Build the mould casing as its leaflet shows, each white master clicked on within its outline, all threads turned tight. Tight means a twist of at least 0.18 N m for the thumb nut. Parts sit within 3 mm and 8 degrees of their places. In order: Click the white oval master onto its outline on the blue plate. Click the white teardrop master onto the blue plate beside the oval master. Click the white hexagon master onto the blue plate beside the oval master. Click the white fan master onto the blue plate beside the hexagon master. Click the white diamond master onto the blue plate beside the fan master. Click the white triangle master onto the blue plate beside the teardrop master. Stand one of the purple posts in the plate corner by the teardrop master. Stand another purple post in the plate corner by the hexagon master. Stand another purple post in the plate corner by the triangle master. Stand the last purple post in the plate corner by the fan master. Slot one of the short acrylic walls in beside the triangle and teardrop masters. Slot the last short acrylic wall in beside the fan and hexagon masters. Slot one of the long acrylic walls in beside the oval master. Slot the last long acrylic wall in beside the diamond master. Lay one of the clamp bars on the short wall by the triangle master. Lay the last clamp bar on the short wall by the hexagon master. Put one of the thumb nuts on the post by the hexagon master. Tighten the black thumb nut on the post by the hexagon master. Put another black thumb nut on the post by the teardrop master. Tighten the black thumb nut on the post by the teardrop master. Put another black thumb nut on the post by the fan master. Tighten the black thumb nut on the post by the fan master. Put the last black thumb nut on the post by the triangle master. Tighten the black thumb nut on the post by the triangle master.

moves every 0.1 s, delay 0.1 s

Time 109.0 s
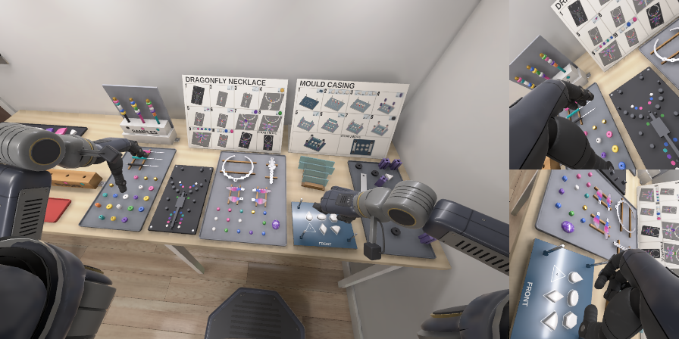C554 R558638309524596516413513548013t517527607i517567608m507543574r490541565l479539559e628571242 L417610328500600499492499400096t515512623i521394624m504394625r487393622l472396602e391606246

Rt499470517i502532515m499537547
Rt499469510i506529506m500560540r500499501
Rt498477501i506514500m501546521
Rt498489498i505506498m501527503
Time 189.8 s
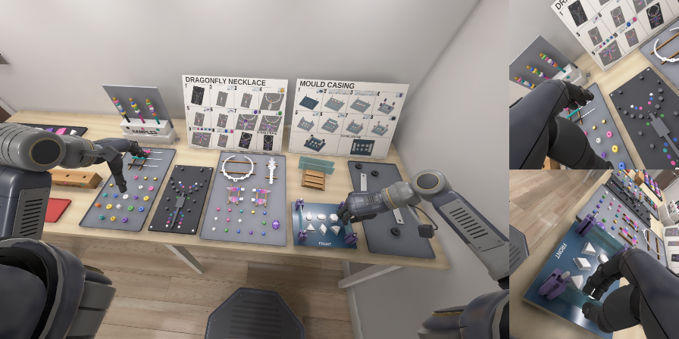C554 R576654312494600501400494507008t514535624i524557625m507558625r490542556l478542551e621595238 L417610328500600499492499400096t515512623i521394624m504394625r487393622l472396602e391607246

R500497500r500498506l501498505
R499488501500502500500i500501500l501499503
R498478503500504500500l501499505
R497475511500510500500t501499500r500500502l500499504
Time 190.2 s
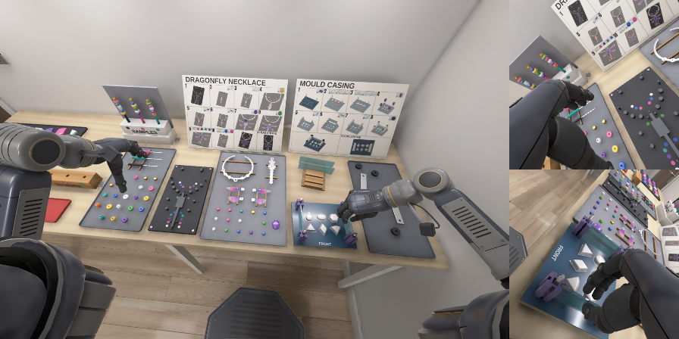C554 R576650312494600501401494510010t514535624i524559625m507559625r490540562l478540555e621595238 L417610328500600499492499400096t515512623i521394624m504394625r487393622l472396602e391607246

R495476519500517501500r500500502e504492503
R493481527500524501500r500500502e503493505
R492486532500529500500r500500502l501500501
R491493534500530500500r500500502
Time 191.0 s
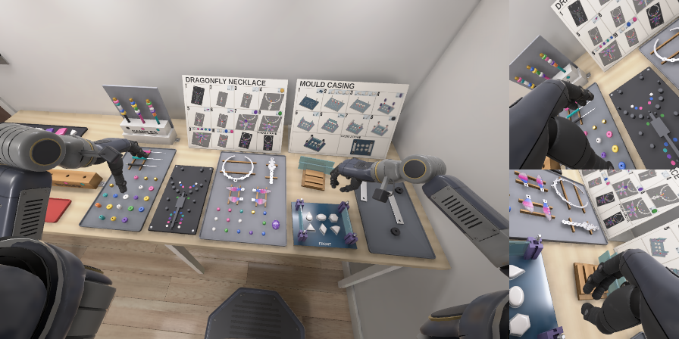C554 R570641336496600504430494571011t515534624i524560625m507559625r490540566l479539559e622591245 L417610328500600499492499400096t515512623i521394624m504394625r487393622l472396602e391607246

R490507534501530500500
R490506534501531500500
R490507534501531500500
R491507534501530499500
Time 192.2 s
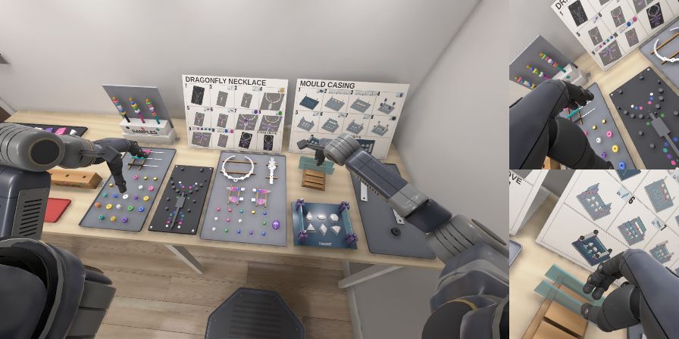C554 R562647369502600507523492597011t515534625i524560625m507559625r490540566l479539559e603600276 L417610328500600500492500400096t515512623i521394624m504394625r487393622l472396602e391607245

R500500499
R500504499
R501512498500501500500
R501516498
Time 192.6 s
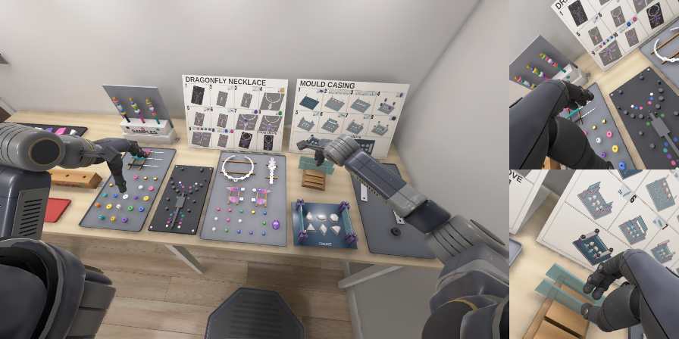C554 R561649369502600507523493597011t515534625i524560625m507559625r490540566l479539559e603601276 L417610328500600499492499400096t515512623i521394624m504394625r487393622l472396602e391607245

R501515498
R500510498500500500500
hold
R500500499
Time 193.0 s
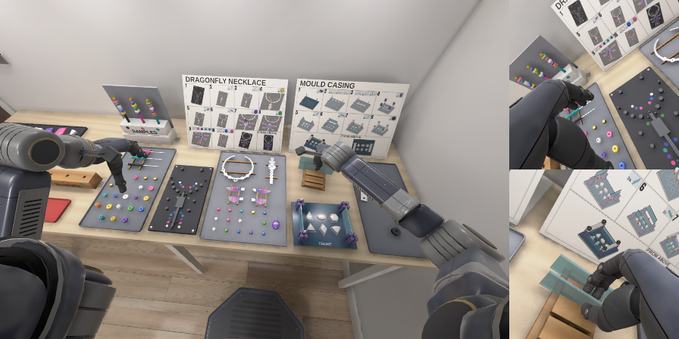C554 R562654369502600507524493597011t515534625i524560625m507559625r490540566l479539559e601604275 L417610328500600499492499400096t515512623i521394624m504394625r487393622l472396602e391607245

Rt500505499i500496500m500497500
Rt500506499m500496500
Rt500505500i500495500m500496500
Rt500503500i500495500m500496500
Rt500498500i499495500m500495500
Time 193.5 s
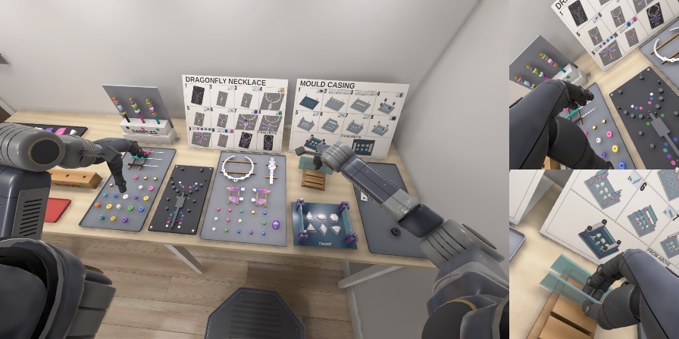C554 R562654369502600507524493597003t515538624i524556625m507556625r490540566l479539559e601604275 L417610328500600499492499400096t515512623i521394624m504394625r487393622l472396602e391607246

Rt500502499i499499499m499499499
Rt501508498i499498499m499499499r500500499l500500499
Rt501514495i499498498m499499498r500500497l500500497
Ri499496498m500497498l501500497
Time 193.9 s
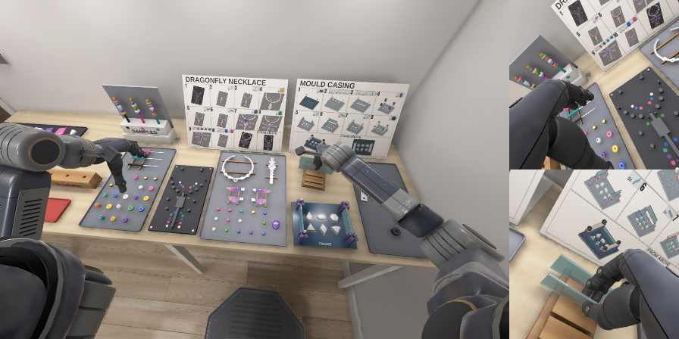C554 R562654369502600507524493597002t515538624i524554625m506554625r490540566l479539559e601604275 L417610328500600499492499400096t515512623i521394624m504394625r487393622l472396602e391607245

Rt501511497i499494498m500495498r500500497
Rt501509497m500494498r500500497l501501497
hold
Rr500500497
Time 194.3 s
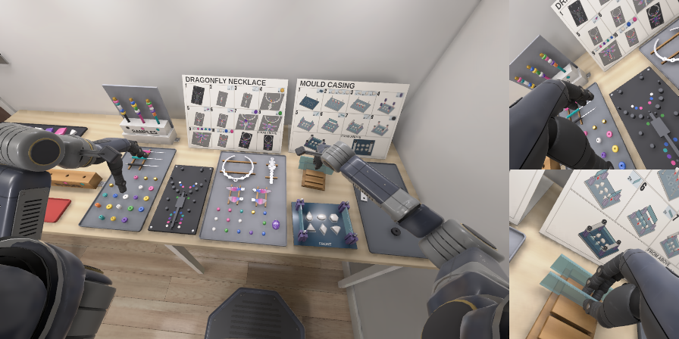C554 R562654369502600507524493597000t515540624i524555626m506555625r490540562l479539556e601604275 L417610328500600499492499400096t515512623i521394624m504394625r487393622l472396602e391607245

R500498498r500500497l500500498
R500489495
R500479489500499500500e508492497
R499474475500497500500r499501498l500501499e514494488
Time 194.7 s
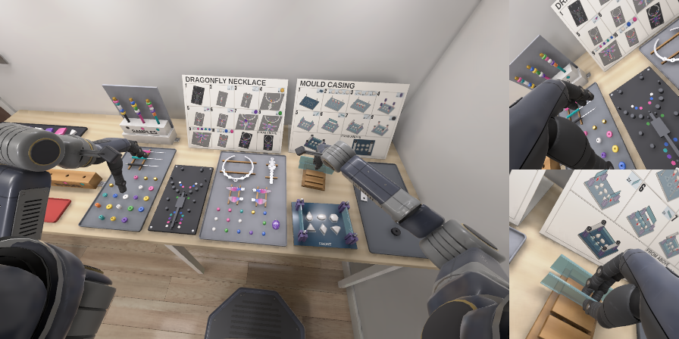C554 R561653368502600507524493597000t515539624i524554625m506554625r491540559l479540553e602604274 L417610328500600499492499400096t515512623i521394624m504394625r487393622l472396602e391607245

R497476461500495500500e517499477
R496479452500494500500e517502470
R495480447499493500500r500501499l500501499e516502466
R495481445499493500500e515501464
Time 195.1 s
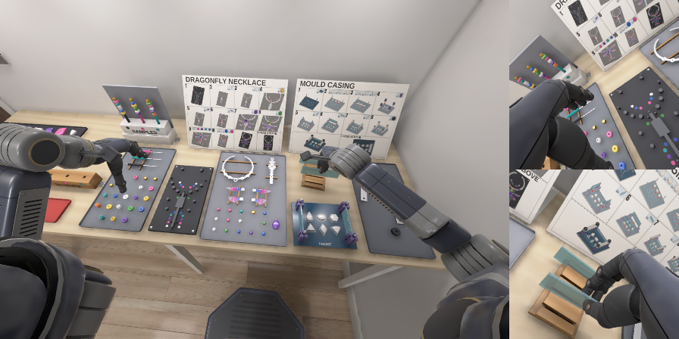C554 R560642353502600508518492598000t515540624i524554625m506554625r490541557l479541552e609603265 L417610328500600499492499400096t515512623i521394624m504394625r487393622l472396602e391607245

R496483446499493500500e514499464
R496489454499494500500r500502499e510499469
R497495465499495501500e507499474
R498498480
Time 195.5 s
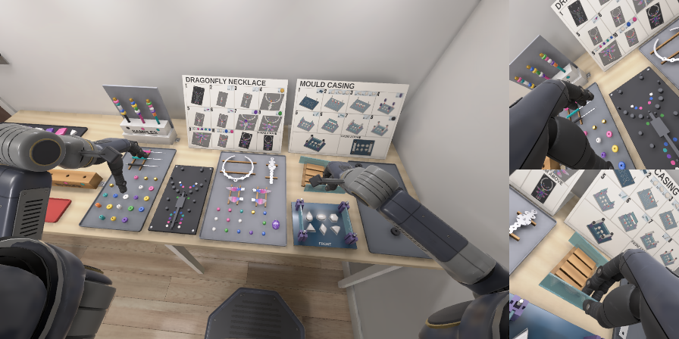C554 R559636331501600508508492599000t515540624i524554625m506554625r490542556l478541551e614603250 L417610328500600499492500400096t515512623i521394624m504394625r487393622l472396602e391607246

hold
hold
hold
R501508500499501500500
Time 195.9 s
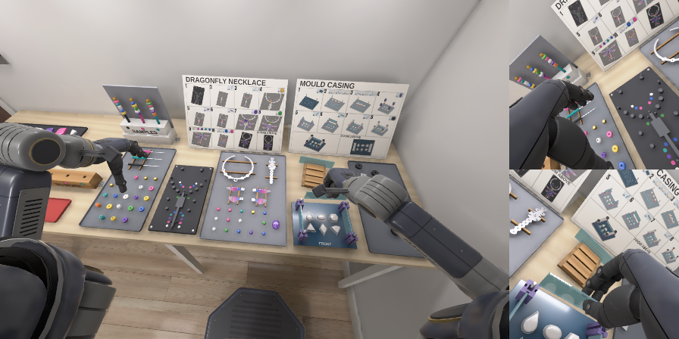C554 R558635326500600507505493600000t515540624i524554625m506554625r490543556l478541551e615603246 L417610328500600499492499400096t515512623i521394624m504394625r487393622l472396602e391607246

R501516500498501499500
R501514499498501498500
R499509499500500497500
R499506499500500497500
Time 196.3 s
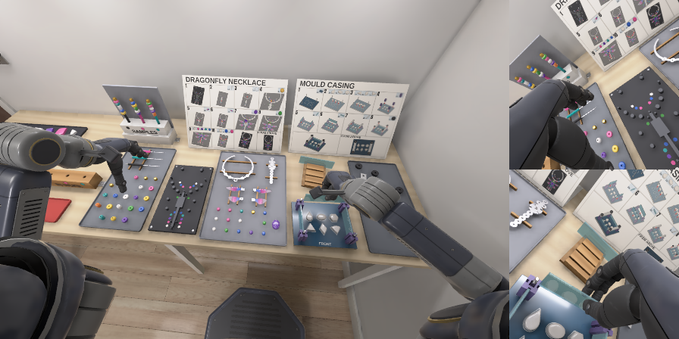C554 R558639327501600505506495600000t515540624i524554625m506554625r490543556l478541551e614604246 L417610328500600499492499400096t515512623i521394624m504394625r487393622l472396602e391607246

R500504499
R499503499
hold
R500501499501500501500
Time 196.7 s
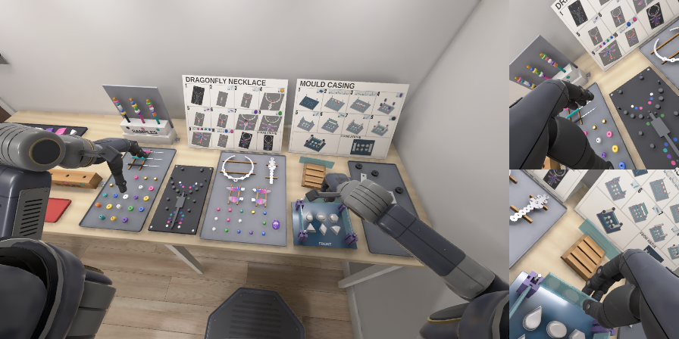C554 R558642327504600504506495600000t515540624i524554625m506554625r490543556l478541551e614605247 L417610328500600499492499400096t515512623i521394624m504394625r487393622l472396602e391607246

R501502499501500502500
R502503499500500503500
R502503499
R501502499500500501500
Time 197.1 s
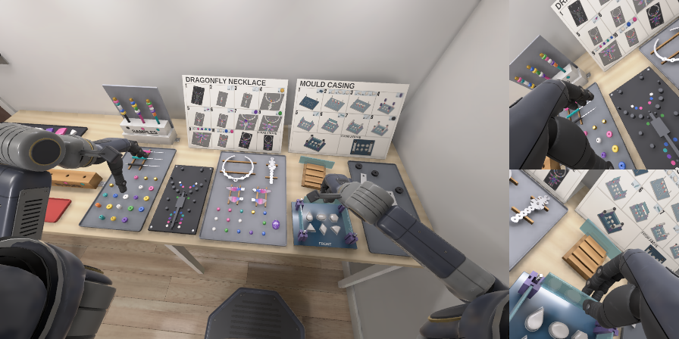C554 R558643327501600505507495600000t515540624i524554625m506554625r490543556l478541551e614606245 L417610328500600499492499400096t515512623i521394624m504394625r487393622l472396602e391607246

hold
hold
R500511499
R500522499
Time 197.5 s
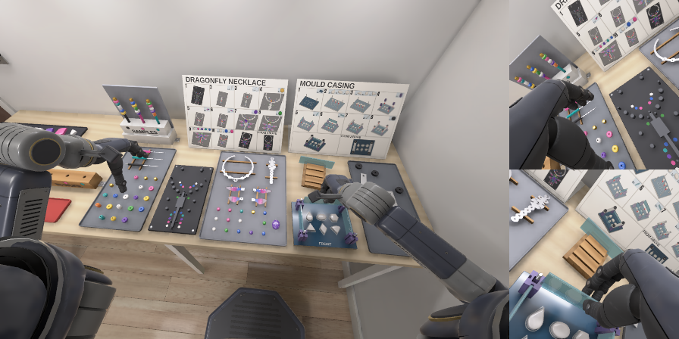C554 R558644327501600505507495600000t515540624i524554625m506554625r490543556l478541551e614606244 L417610328500600499492499400096t515512623i521394624m504394625r487393622l472396602e391607246

R501522499e497504493
R501517499e498502496
R501509499
hold
